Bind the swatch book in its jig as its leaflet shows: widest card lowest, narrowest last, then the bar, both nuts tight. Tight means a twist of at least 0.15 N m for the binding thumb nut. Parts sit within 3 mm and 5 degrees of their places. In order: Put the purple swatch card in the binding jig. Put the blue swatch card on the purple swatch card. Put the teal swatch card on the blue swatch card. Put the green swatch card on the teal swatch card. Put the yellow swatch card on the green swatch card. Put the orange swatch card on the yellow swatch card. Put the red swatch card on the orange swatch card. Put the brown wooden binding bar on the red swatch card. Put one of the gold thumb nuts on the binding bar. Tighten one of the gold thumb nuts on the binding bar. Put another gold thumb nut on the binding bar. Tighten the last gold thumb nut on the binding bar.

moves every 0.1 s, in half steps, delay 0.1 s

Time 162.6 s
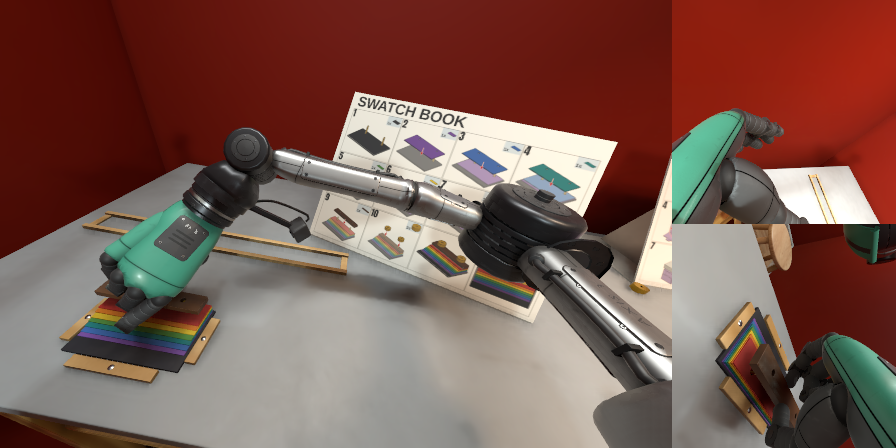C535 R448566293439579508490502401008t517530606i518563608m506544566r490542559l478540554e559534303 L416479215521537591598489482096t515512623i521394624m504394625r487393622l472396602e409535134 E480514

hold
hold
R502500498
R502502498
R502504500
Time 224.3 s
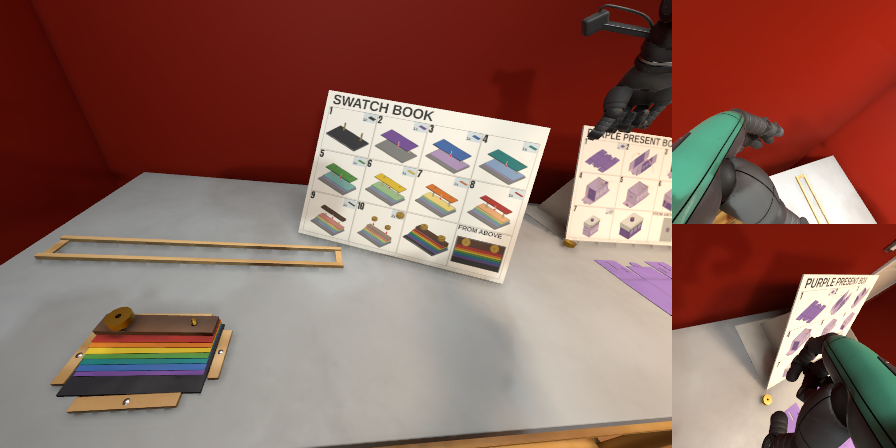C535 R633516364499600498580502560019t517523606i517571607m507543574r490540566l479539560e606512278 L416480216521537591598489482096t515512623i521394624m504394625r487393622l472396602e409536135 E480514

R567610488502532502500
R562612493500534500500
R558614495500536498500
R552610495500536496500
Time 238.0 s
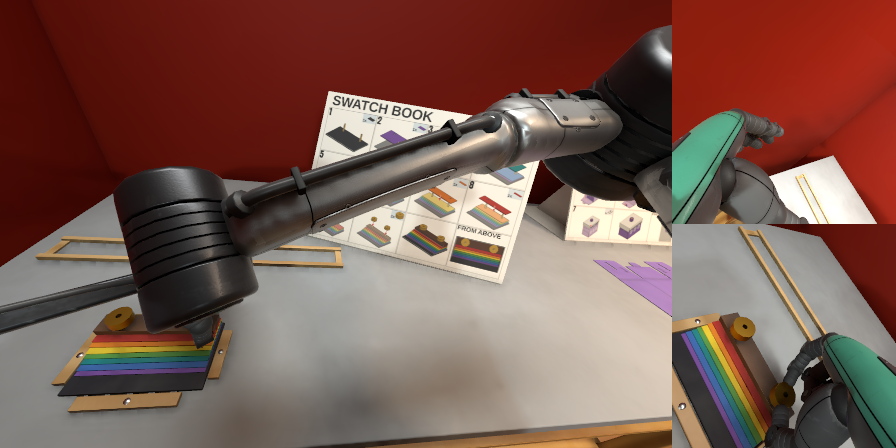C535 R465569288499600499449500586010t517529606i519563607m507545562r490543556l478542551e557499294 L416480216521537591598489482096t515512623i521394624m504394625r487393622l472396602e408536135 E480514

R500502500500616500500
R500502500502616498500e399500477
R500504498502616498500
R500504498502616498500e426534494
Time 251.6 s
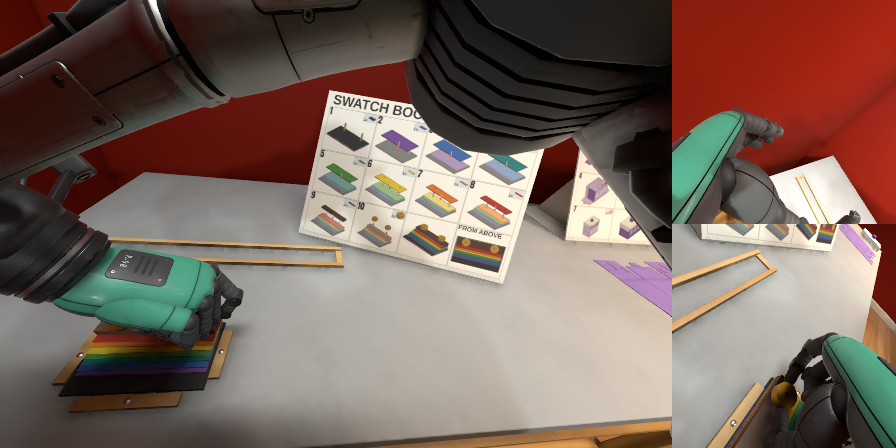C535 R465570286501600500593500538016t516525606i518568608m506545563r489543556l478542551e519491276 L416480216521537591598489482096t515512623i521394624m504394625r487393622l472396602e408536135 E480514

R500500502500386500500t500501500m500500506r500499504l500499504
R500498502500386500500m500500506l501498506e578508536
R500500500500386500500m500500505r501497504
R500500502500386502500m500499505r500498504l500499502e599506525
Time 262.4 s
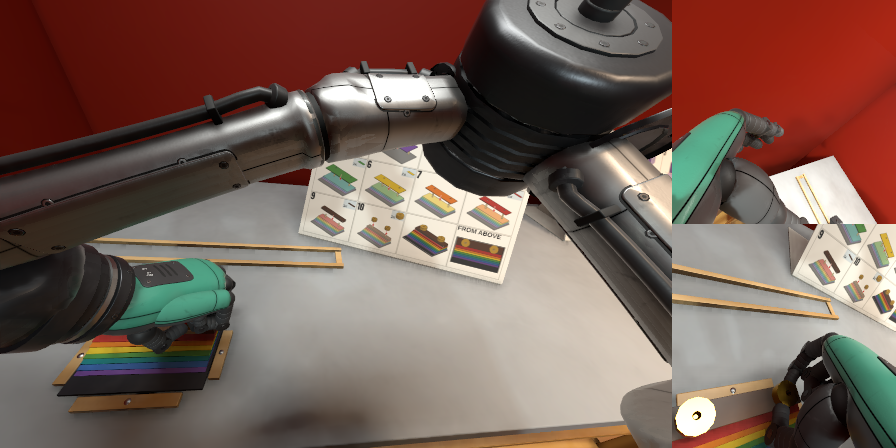C535 R465571287499600501565500576009t518530606i518563608m506545563r489542556l478541551e527501289 L416481216521537591598489482096t515512623i521394624m504394625r487393622l472396602e409536135 E480514

R500502496496570498500t500499500i500500499r500499500e462468462
R500498498498554498500i500501500r500499500e458416424
R500496498498550500500t500498500i500502500e458420414
R498496500498540502500t500497500i500502500e464448430
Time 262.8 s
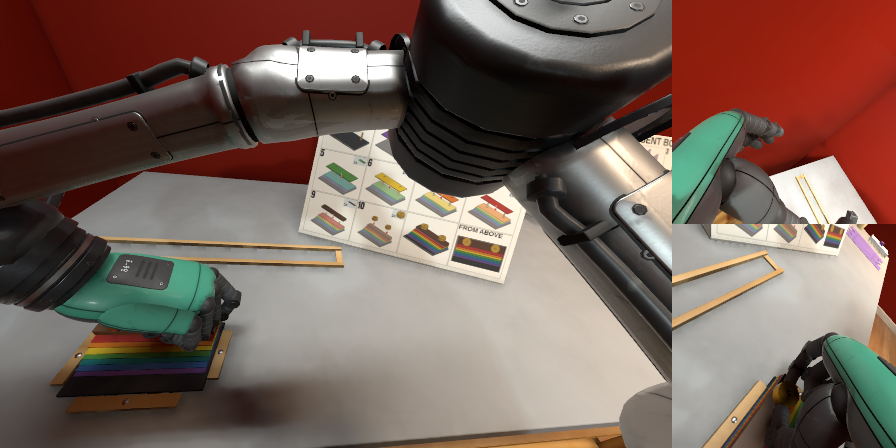C535 R465570286501600501596499529011t517529606i518564607m506545563r490542556l478541551e519497281 L416480216521537591598489482096t515512623i521394624m504394625r487393622l472396602e409536135 E480514

R500498502498486502500t500497500i500503500e499480482
R502498500496428500500t500497500e536508534
R504500498496398498500t500499500m500499502r500500501l500499501e557530565
R502500500498394500500i499501500m500499505r500498503l501498503e566542571
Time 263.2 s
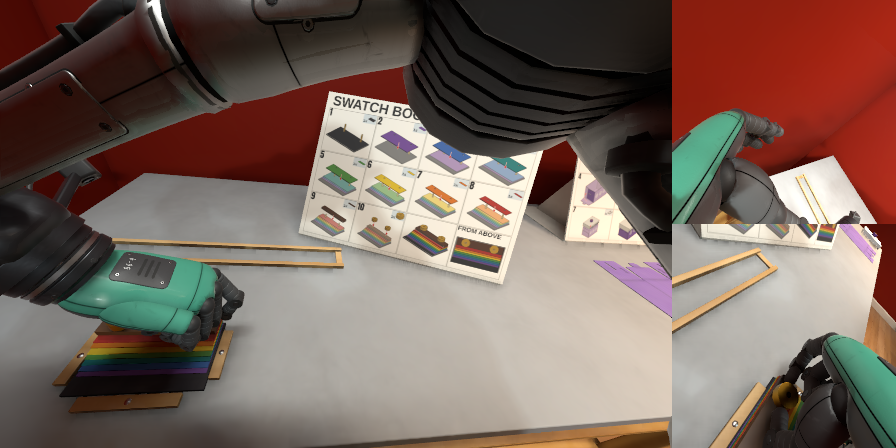C535 R465570286500600500593500537016t517526606i518567607m506545563r490542556l478541551e519491276 L416480216521537591598489482096t515512623i521394624m504394625r487393622l472396602e409536135 E480514

R500498504500394502500m500500506r500499506l501498505
R500500504502394500500m500500506r500499504
R500498502502394500500m500500506r500500503
R500498502500394500500m500499505r500500502l500500502
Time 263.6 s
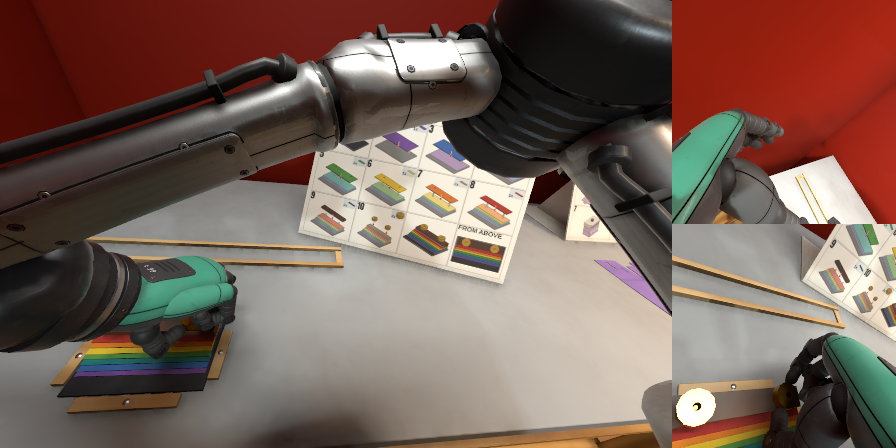C535 R465570287500600500540500592016t517525606i517568607m506545569r490540561l479539556e532495287 L416480216521537591598489482096t515512623i521394624m504394625r487393622l472396602e409536135 E480514

R500500504500392500500r500500502e599508523
R500502504498392500500r500500502l500500502
R500502502498394502500r500500502e605530517
R498500502498394502500r500500502l501500502
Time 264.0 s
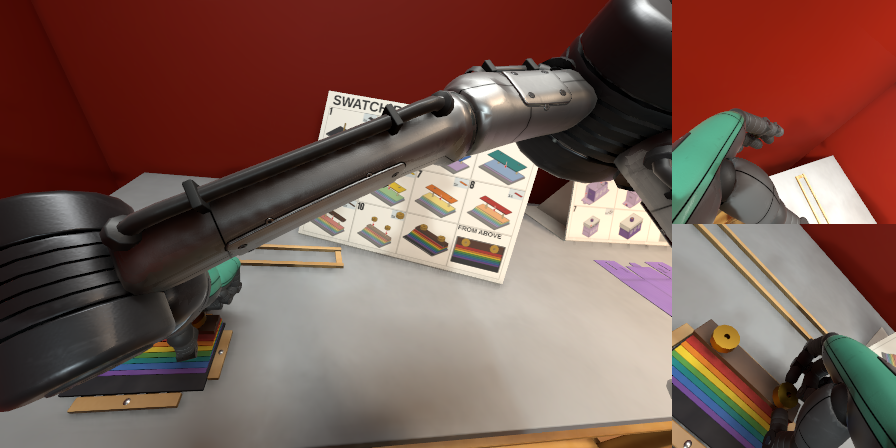C535 R465570288501600500464500593015t517525606i517568607m506544574r490540564l478539558e551497293 L416480216521537591598489482096t515512623i521394624m504394625r487393622l472396602e408536135 E480514

R498500502498398502500e587544510
R498500502498402502500t500502500i500499500r500500501
R498500502498406502500t500505500i500495500
R496500502498408502500
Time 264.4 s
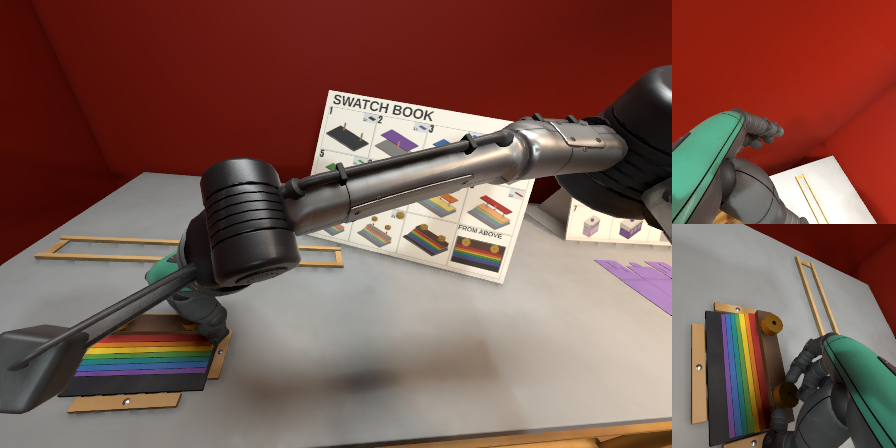C535 R464570288501600500410501543015t517526606i517568607m506543574r490540566l479539560e568506296 L416480216521537591598489482096t515512623i521394624m504394625r487393622l472396602e408536135 E480514

R496500504498426502500i500495500
R498500502498462502500t500499500i500499500
R498500502t500501499i501498499m500500499r500500499l500500499
Rt500504498i501496498m500500497r500500497l500500497
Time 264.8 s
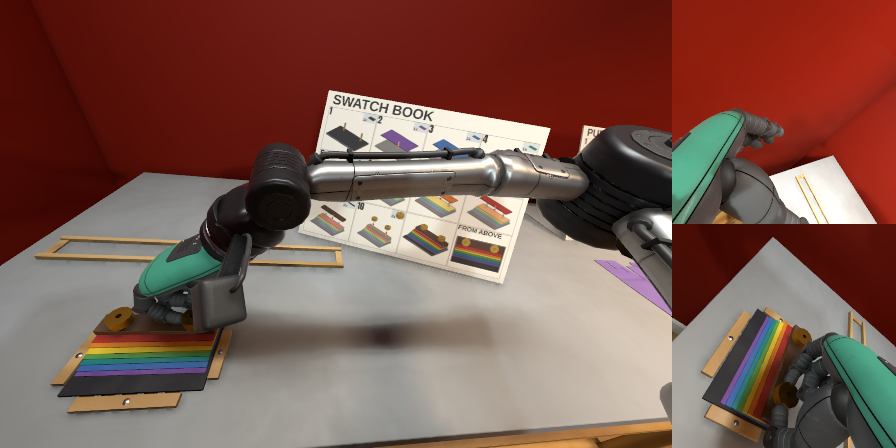C535 R464570288500600501400500494011t518528607i517565608m506543574r490540566l479539560e572515299 L416480216521537591598489482096t515512623i521394624m504394625r487393622l472396602e408536135 E480514

Rt500505497i501495497l501500497
R500502502498516500500t500507498i501494498m500500497r500500497
R502502500498550498500m500500497r500500497l501501497
R504500500500578498500m500500497
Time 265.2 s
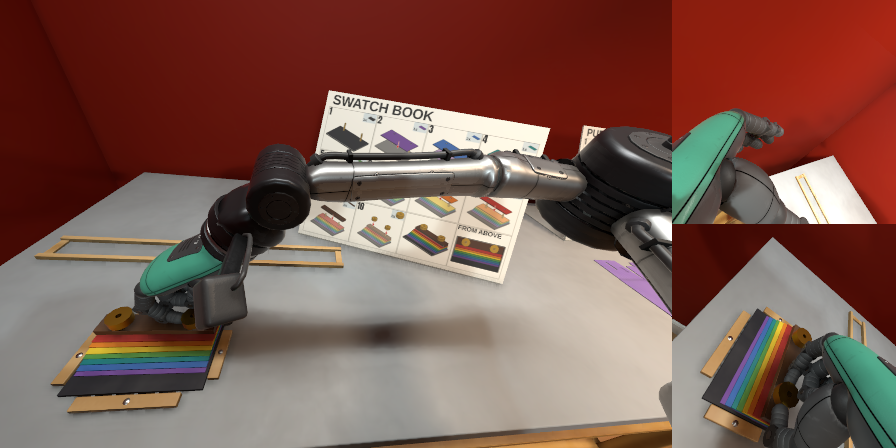C535 R464570288500600500400500498009t518529606i518563607m506544571r490540563l479539557e572515299 L416480216521537591598489482096t515512623i521394624m504394625r487393622l472396602e408536135 E480514

R504500498502594500500m500500497r500500497e470472498
R502502498500600500500m500500497r500501497l500500498
R502502498500606500500
R502500498500608500500m500500497r500501497l500500498e406458493
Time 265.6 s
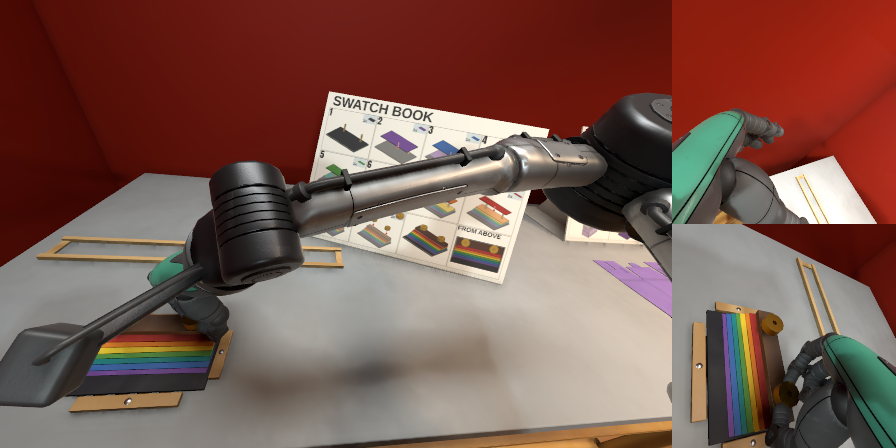C535 R465570288500600500418500558009t517530606i518563607m506544567r490540560l479540554e567508298 L416480216521537591598489482096t515512623i521394624m504394625r487393622l472396602e408536135 E480514

R502500498502608498500
R502500498502608498500e393474486
R500500496500608498500m500501498r500501499l500501499e393474476
R500500496500610498500
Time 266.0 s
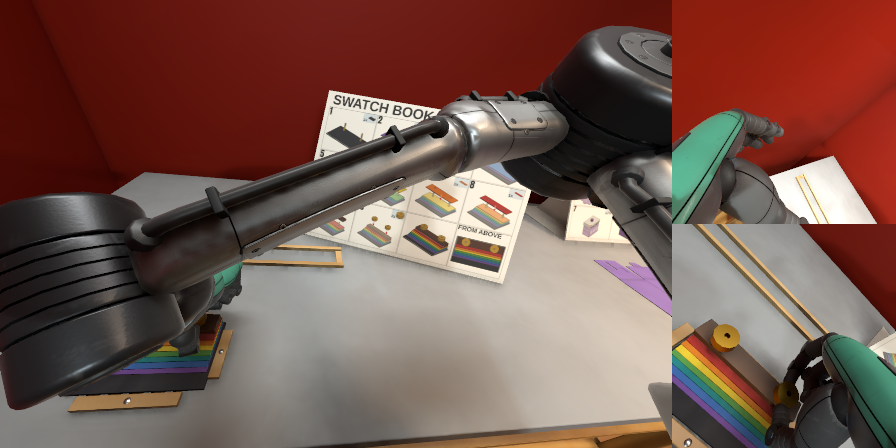C535 R465570288499600500482500598009t517530606i518563608m506544564r490541557l479540552e547501295 L416480215521537591598489482096t515512623i521394624m504394625r487393622l472396602e409536135 E480514

R500500496500610498500e411502479
R500502496498608498500r499501499l500501499e421508478
R500500496498608500500e438540497
R500500496500606500500t501504498i500495498
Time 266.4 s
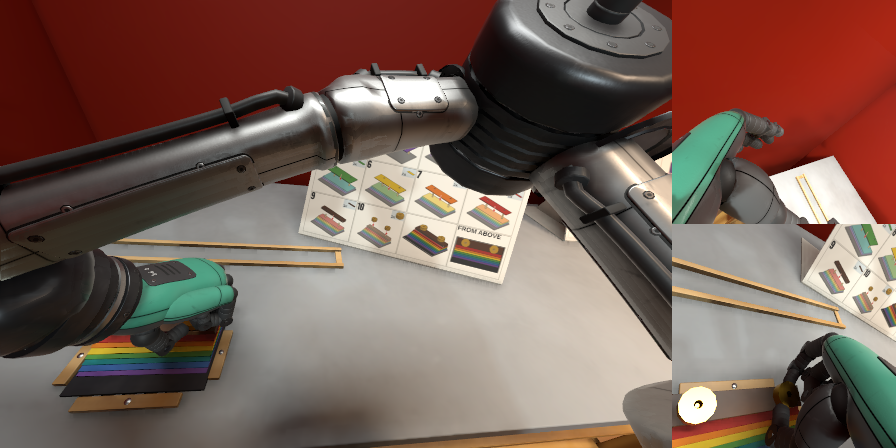C535 R465571287499600500557500582009t517530606i518563608m506545562r490542556l478541551e529500289 L416480216521537591598489482096t515512623i521394624m504394625r487393622l472396602e409536135 E480514

R500502496498590498500t500502499i500498499r501500500e455494474
R500500496498570498500t500499500i500501500l500499501e454420426
R498498498498562500500t500498500e451406402
R498496500500542502500t501497500i500502500e462438422
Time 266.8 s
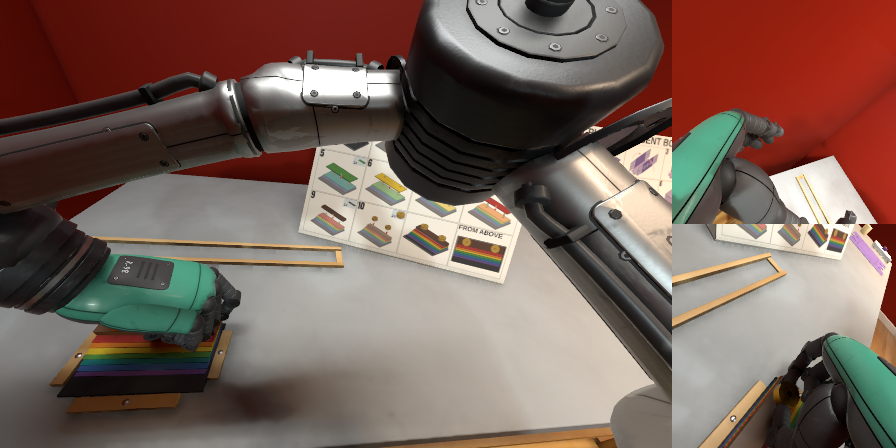C535 R465570286501600501595499531009t516530606i518564607m506545562r491542556l478541551e520498282 L416480216521537591598489482096t515512623i521394624m504394625r487393622l472396602e408536135 E480514

R500496502498482502500t501497500i500502500e499480482
R502498502496426500500t500497501i500503500e540512540
R504500502498400500500t500498500i500503500m500500501r500499501e560532567
R502500502500398502500i499502500m500499505r499500503l500500503e561538565
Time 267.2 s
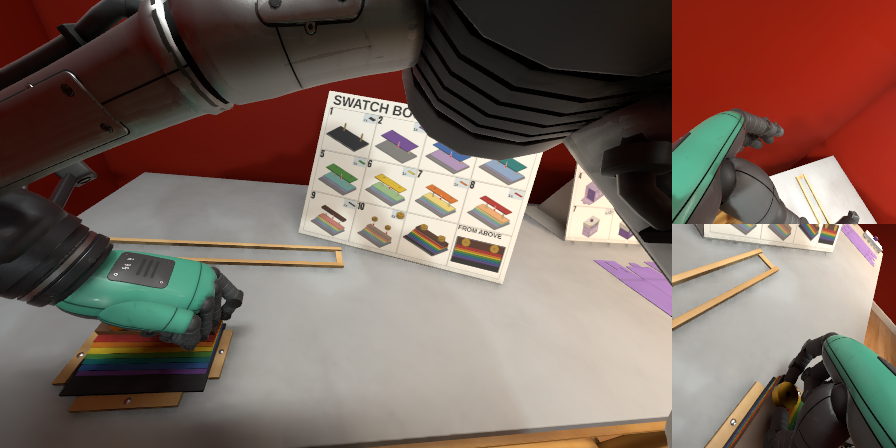C535 R465570286501600500592499538015t517526606i518567608m506545562r491542556l478541551e519492277 L416480216521537591598489482096t515512623i521394624m504394625r487393622l472396602e408536135 E480514

R500498502500398502500m500498507r499499504l501499503
R500498502500398500500m500498507r499498507l501498504
R502500502500398500500m500500506r500499505l501499504
R500500502500400500500m500501505l500500504
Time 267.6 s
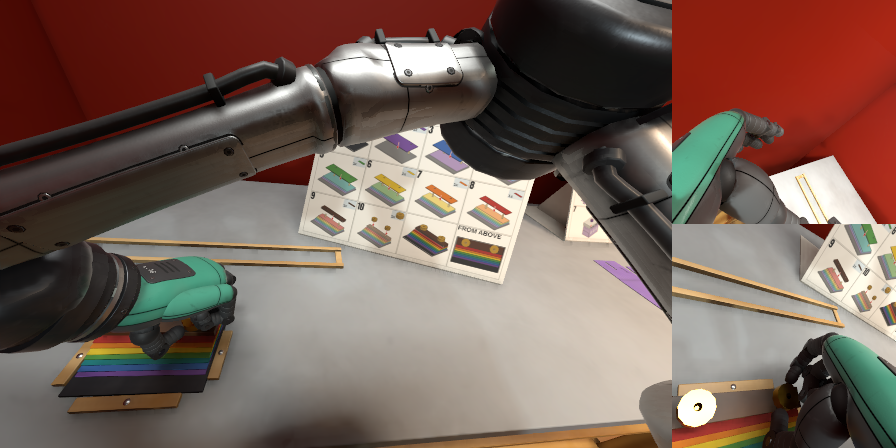C535 R465570287500600500541500591016t517525606i517569608m506543569r490541560l478540555e532496288 L416480216521537591598489482096t515512623i521394624m504394625r487393622l472396602e408536135 E480514

R500500504500400500500r500500502e589502517
R500500504500398500500r500500502
R500500502500398502500l501500501e601524517
R500500502498398502500
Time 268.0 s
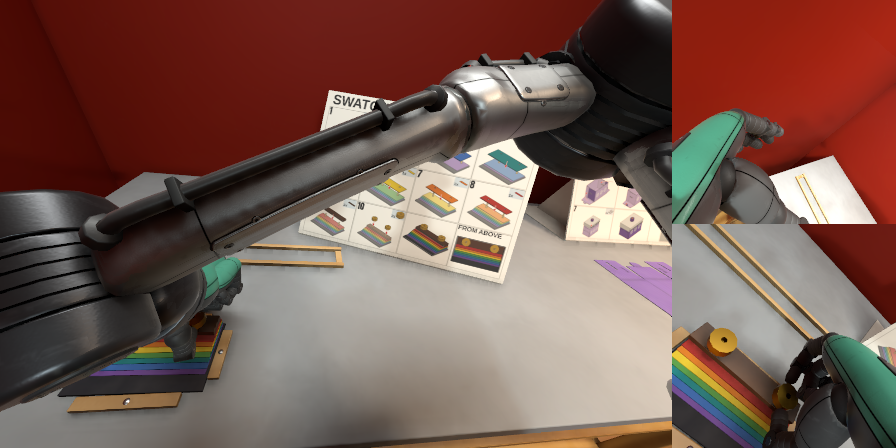C535 R465570288501600500469500595016t517525606i517569608m506544574r490540565l478539558e550497293 L416480216521537591598489482096t515512623i521394624m504394625r487393622l472396602e408536135 E480514

R500500502498398500500r500500501
R498502502498400500500e573546508
R496502504498406502500
R496502502498410502500
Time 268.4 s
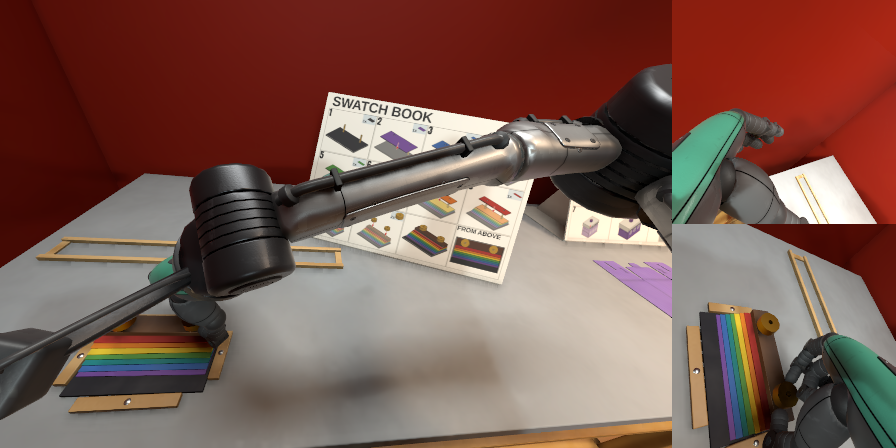C535 R465570288501600501413501549016t517525606i517569608m506544574r490540566l479539559e567505296 L416480216521537591598489482096t515512623i521394624m504394625r487393622l472396602e408536135 E480514

R496500502498412502500
R496500500498412500500e499580524
R498500500498434502500
R498502500496468502500
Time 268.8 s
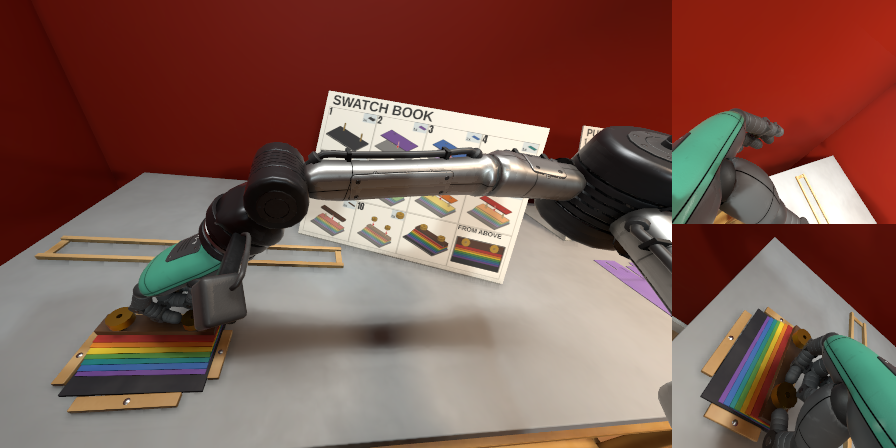C535 R464570288501600501401501486016t517525606i517569608m506544574r490540566l479539559e571518300 L416480216521537591598489482096t515512623i521394624m504394625r487393622l472396602e408536135 E480514

R500500500498492500500
hold
hold
hold
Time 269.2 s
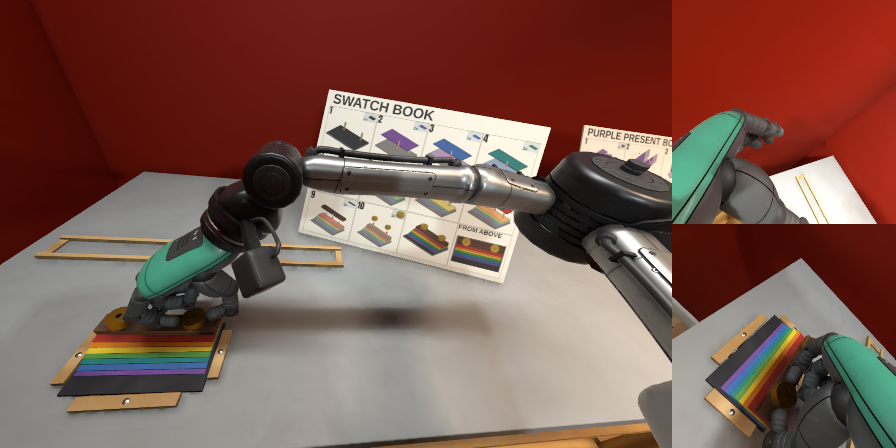C535 R464570288500600500404500472016t517525606i517569608m506544574r490540566l479539559e571522301 L416480215521537591598489482096t515512623i521394624m504394625r487393622l472396602e408536135 E480514

R500498500
R502496498t500503500i500497500
Rt501505500i501495500
hold
R500500500i500495500
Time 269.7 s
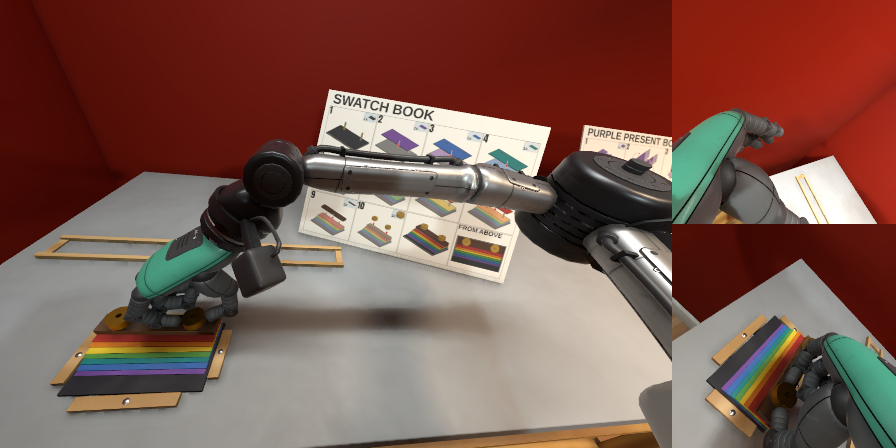C535 R464569288500600500404500472013t517527606i517566608m506544574r490540566l479539559e571522301 L416480215521537591598489482096t515512623i521394624m504394625r487393622l472396602e408536135 E480514

Rt500498500i499500500
Rt500504498i501494497m500500499r500500499l500500499
Rt501511495i503488494m500500497r500500497l500500497
Rt501517492i503484491
Rm500500497r500500497
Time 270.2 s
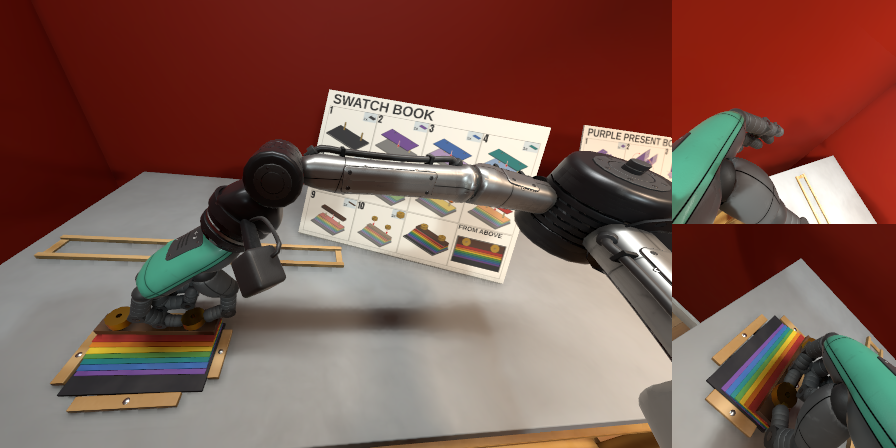C535 R464569288500600500404500472009t517529606i518563607m506544573r490540565l479539558e571522301 L416480215521537591598489482096t515512623i521394624m504394625r487393622l472396602e408536135 E480514

R500500500t502517493i503484492m500500497r500500497l501501498
R500500500500506500500m500500497l501501498e502486496
R502500500500536500500m500500497r500500497l501501498e509458487
R502500502502568500500m500500497l500500498
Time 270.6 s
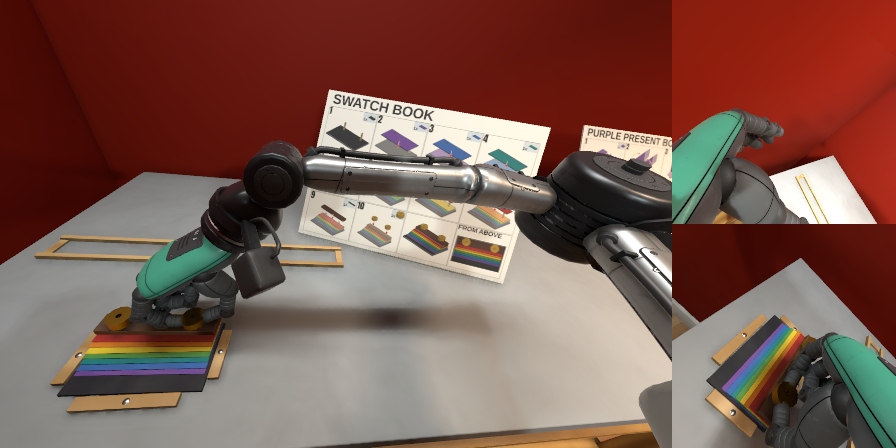C535 R464570288500600500404500474007t517530606i518562607m507544569r490540561l479540555e571521301 L416480216521537591598489482096t515512623i521394624m504394625r487393622l472396602e408536135 E480514

R504502500500584500500t502516492m500500497r500501497l500500498
R504502500500588500500
R504502500500586500500m500500497r500501498l500501498e470480500
R502502500502560500500e476506509
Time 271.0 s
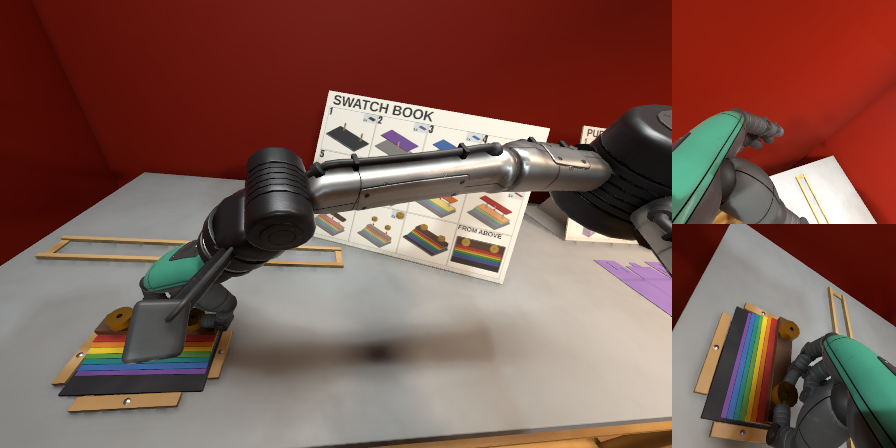C535 R465570288500600500404500528007t516531606i518562607m507544565r490541558l479540553e571509297 L416480216521537591598489482096t515512623i521394624m504394625r487393622l472396602e408536135 E480514

Rm500501498r499501498
R500502502
hold
R500502502498504498500
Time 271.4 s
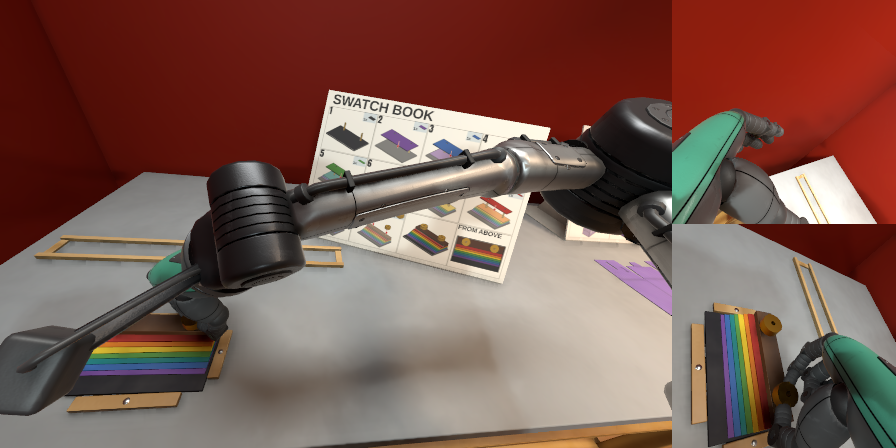C535 R465570288499600501414499552007t516531606i518562607m507544563r490542556l478541551e568510298 L416480215521537591598489482096t515512623i521394624m504394625r487393622l472396602e408536135 E480514

R502502500498530498500
R502504500500556500500
R502502500500546500500
Rt505516492r500501500
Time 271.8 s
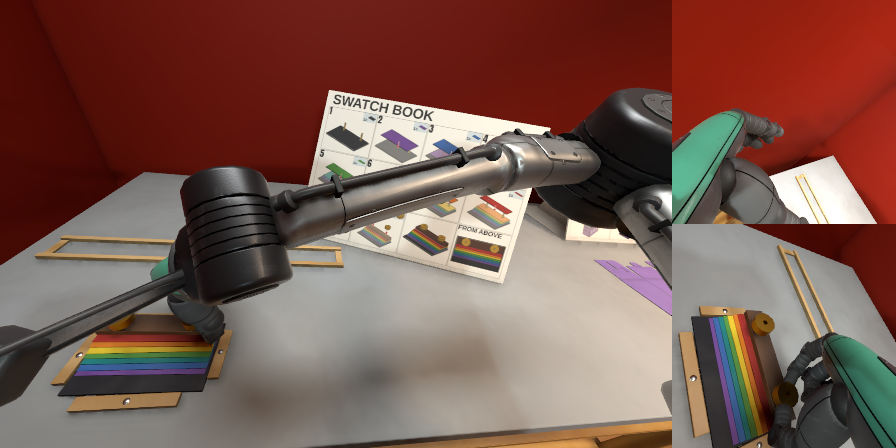C535 R465570288499600500426499567007t515531606i518562607m507545563r490542556l478541551e564508298 L416480216521537591598489482096t515512623i521394624m504394625r487393622l472396602e408536135 E480514

R502504502500506498500
hold
hold
R502504500498522498500e480486497
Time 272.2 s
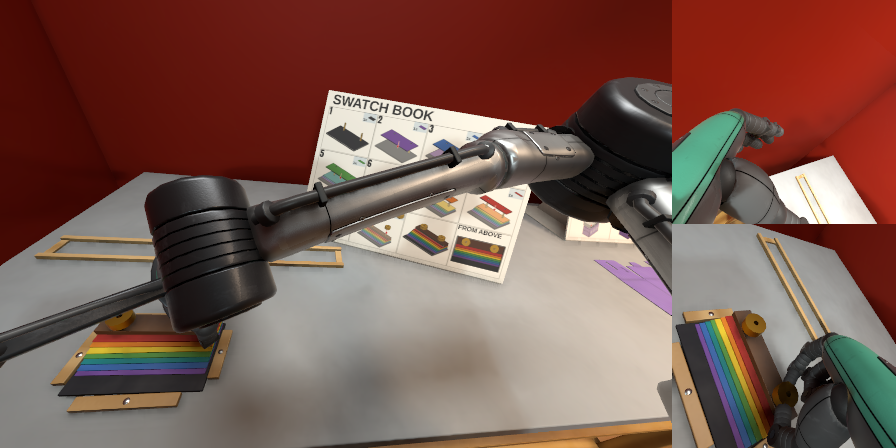C535 R465570288499600501432499574008t516531606i518562607m507545563r490543556l478541551e562507298 L416480216521537591598489482096t515512623i521394624m504394625r487393622l472396602e408536135 E480514

R502504500498540498500
R502504500500532498500
hold
hold
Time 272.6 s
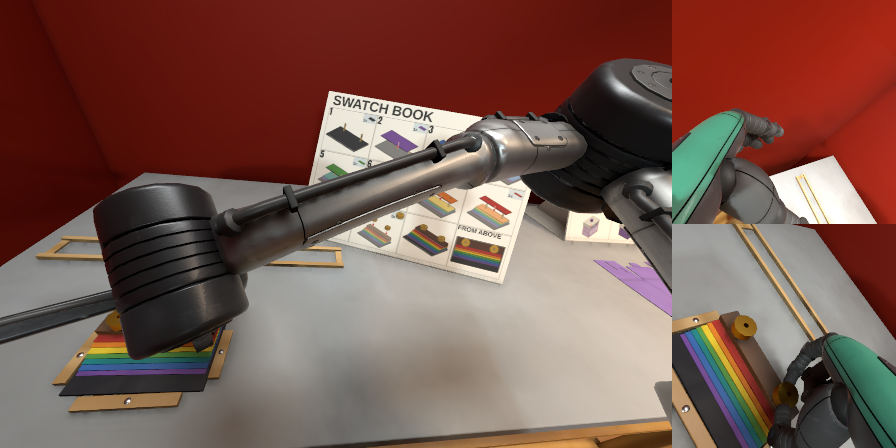C535 R465570288500600500447500584008t515531606i518562607m507545563r490543556l478541551e558505297 L416480216521537591598489482096t515512623i521394624m504394625r487393622l472396602e408536135 E480514

hold
R502504500498520500500
R502504500498538500500
R502504500500530498500
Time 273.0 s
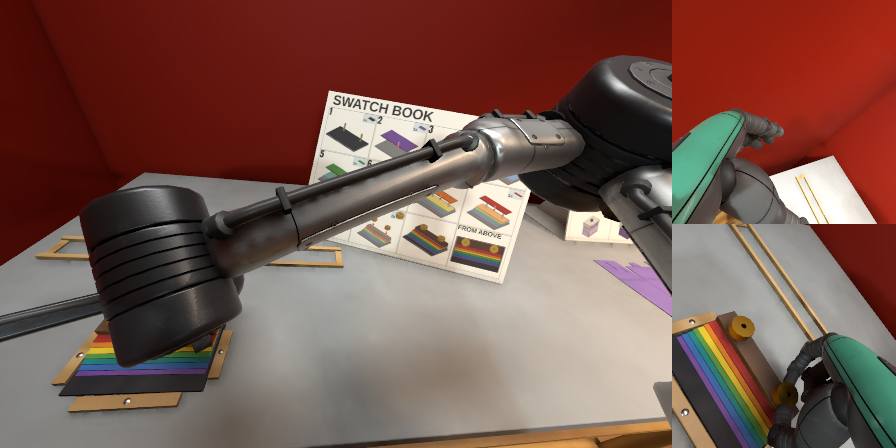C535 R465570288499600500451499587008t516531606i518562607m507545563r490543556l478541551e556504297 L416480216521537591598489482096t515512623i521394624m504394625r487393622l472396602e408536135 E480514

hold
hold
R500500500500500500500t507516492
hold
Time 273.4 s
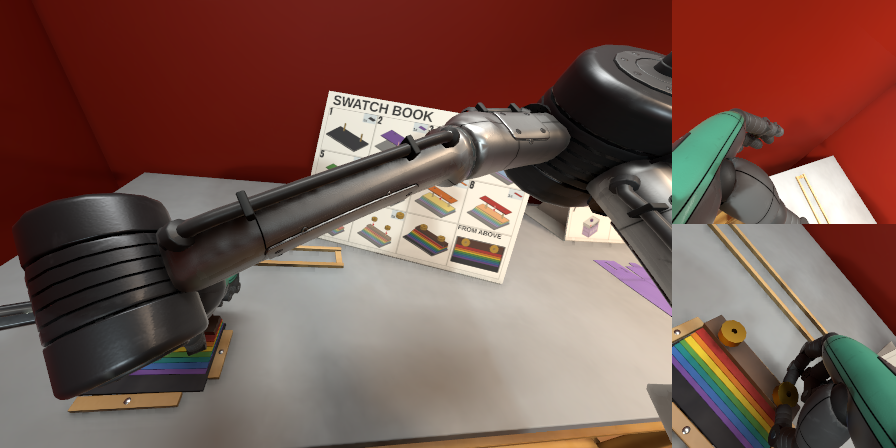C535 R465570288500600501463499593007t515531606i519563607m507545563r490543556l478541551e552504297 L416480216521537591598489482096t515512623i521394624m504394625r487393622l472396602e408536135 E480514

hold
hold
R500500500500500500500
hold
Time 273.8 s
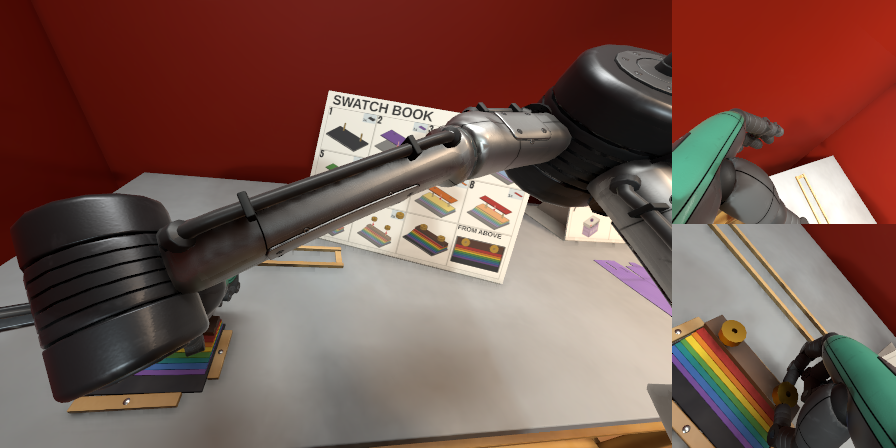C535 R465570287499600501462499592008t516531606i519562607m507545563r490543556l478541551e552504297 L416480216521537591598489482096t515512623i521394624m504394625r487393622l472396602e408536135 E480514

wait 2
Rt506516493
Rt503508497i501492497
Rt500499500i500499500
Ri500501500
Rt500498500i500501500
Rt501498500i500502499
Rt501496501i500503500
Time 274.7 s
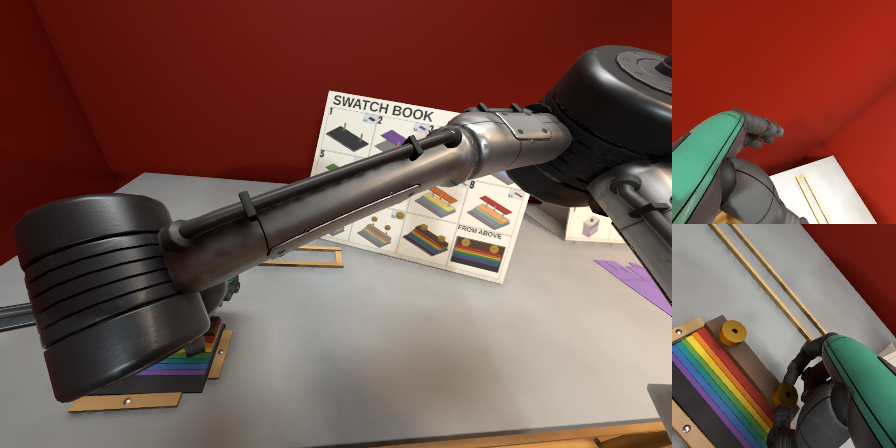C535 R465570287499600501462499592010t515529606i518564608m507545563r490543556l478541551e553504297 L416480216521537591598489482096t515512623i521394624m504394625r487393622l472396602e408536135 E480514

Rt500496501i499503500
Rt500497499
Rt500500499m500499504r500499502l500499502
Rt501501499i500501500m500498507r500498506l500498505
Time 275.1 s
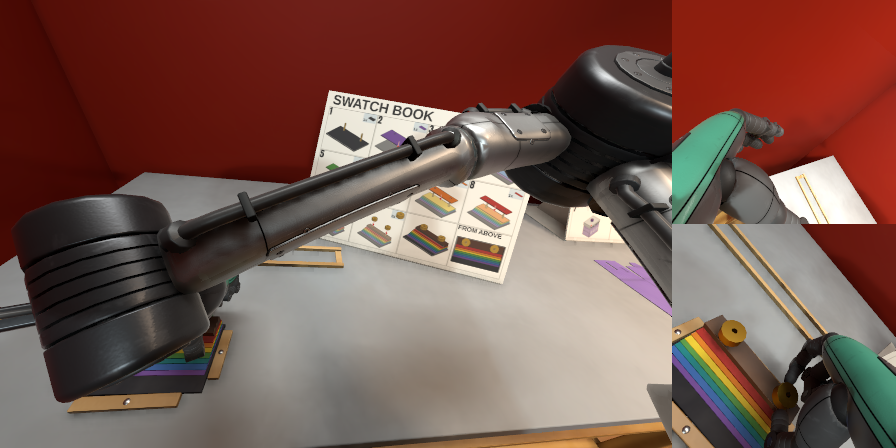C535 R465570287499600501462499592016t516525607i518567608m507545563r490543556l478541551e553504297 L416480216521537591598489482096t515512623i521394624m504394625r487393622l472396602e408536135 E480514

Rt501501500i500501500m500498507r500499505
Rm500500506
Rm500501505r500500502l501500502
Rr500500502
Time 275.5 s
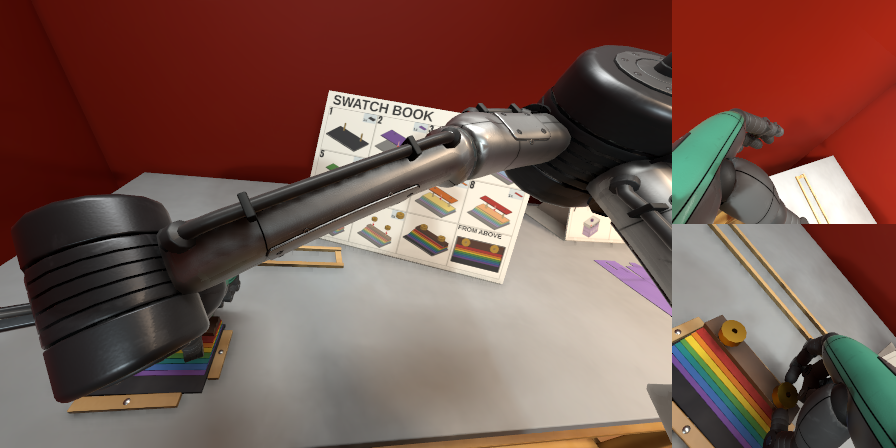C535 R465570287499600501462499592015t517525606i518569608m507543570r490541562l478539556e553504297 L416480216521537591598489482096t515512623i521394624m504394625r487393622l472396602e408536135 E480514

Rt500499500r500500502l500500502
R500498500500502500500i499501500r500500502l500500502
R502498500498504498500r500500502
R502490500
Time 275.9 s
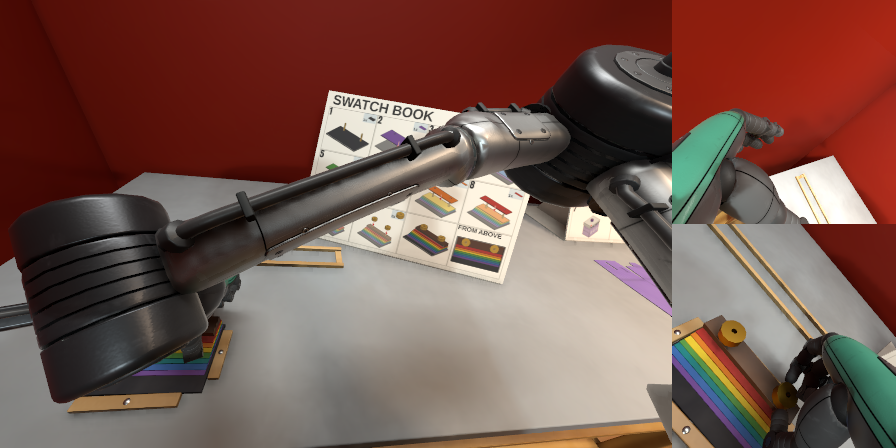C535 R465570287500600501463499593017t517525606i517569608m507544574r490541564l478539559e552504296 L416480216521537591598489482096t515512623i521394624m504394625r487393622l472396602e408536135 E480514

R500476500t500499500r500499501l501500501
R500458496502490502500t499494500i499506500r500499501
R503442488504472502500t499493501i499507500
R505432480504454504500
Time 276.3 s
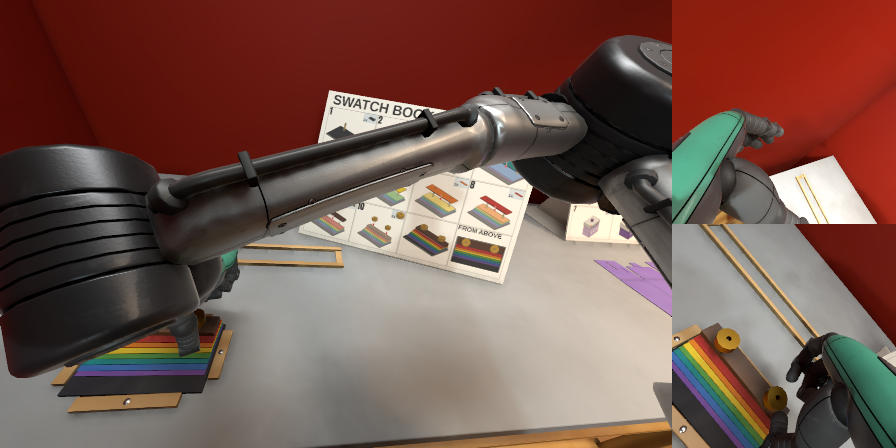C535 R465564287500600501459499591022t516521606i517573608m507544574r490540566l479539560e554502296 L416480216521537591598489482096t515512623i521394624m504394625r487393622l472396602e408536135 E480514

R505432476506442504500t500497500e566496491
R507436474506436506500e568506490
R507438474506432508500e570514490
R507444472504434508500e562524495
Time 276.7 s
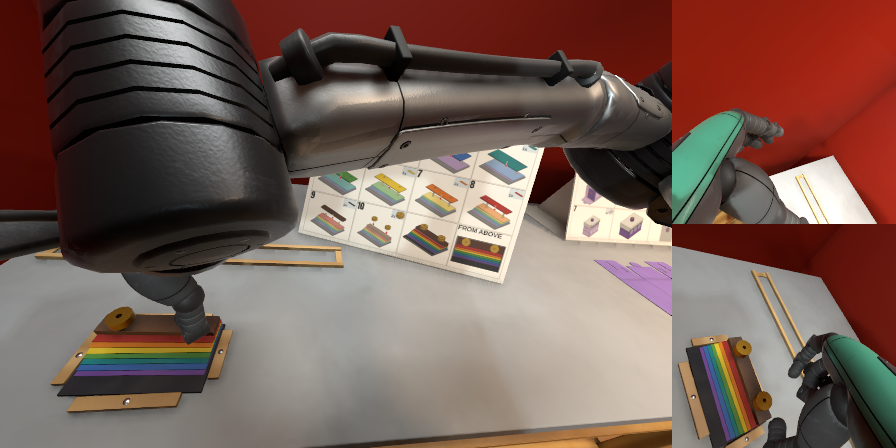C535 R467550282495600505425493566028t516517607i516576608m507544574r490540566l479539560e566502295 L416480216521537591598489482096t515512623i521394624m504394625r487393622l472396602e408536135 E480514

R506448468502440508500
R508456468502448506500
R506466468500458506500
R505478472498472504500
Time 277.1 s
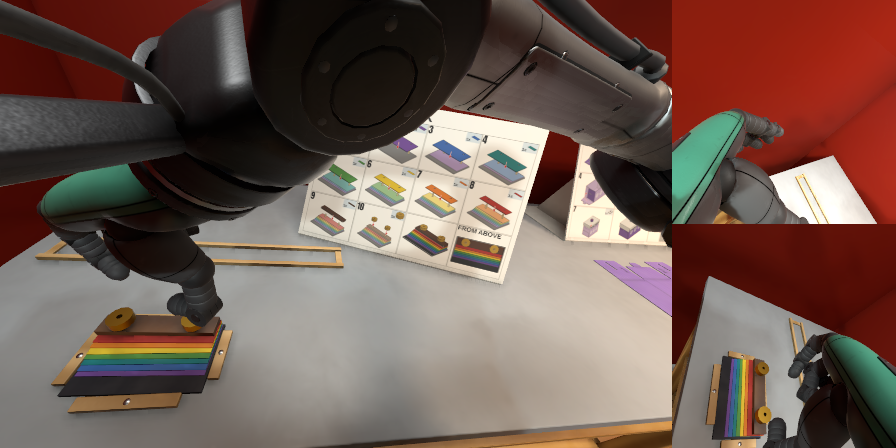C535 R468539275488599505405487529028t516517607i516576608m507544574r490540566l479539560e577506294 L416480216521537591598489482096t515512623i521394624m504394625r487393622l472396602e408536135 E480514

R505488478498484502500
R503496486
hold
hold
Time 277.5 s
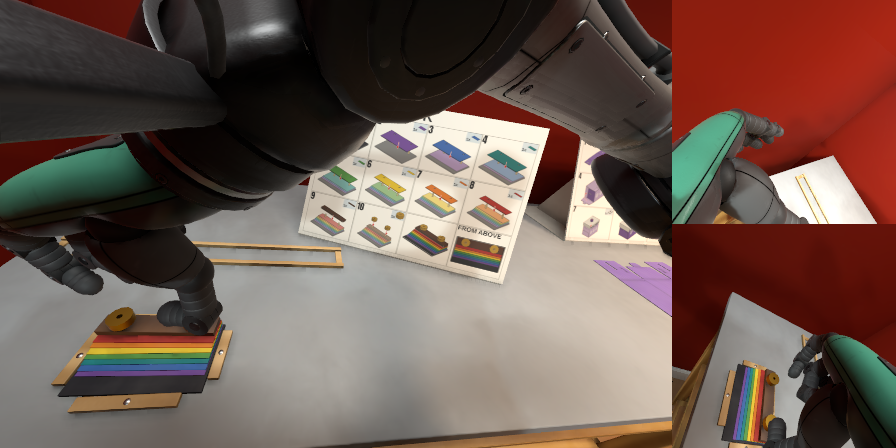C535 R469537271486599503403486520028t516517607i516576608m507544574r490540566l479539560e579508295 L416480216521537591598489482096t515512623i521394624m504394625r487393622l472396602e408536135 E480514

hold
hold
hold
hold
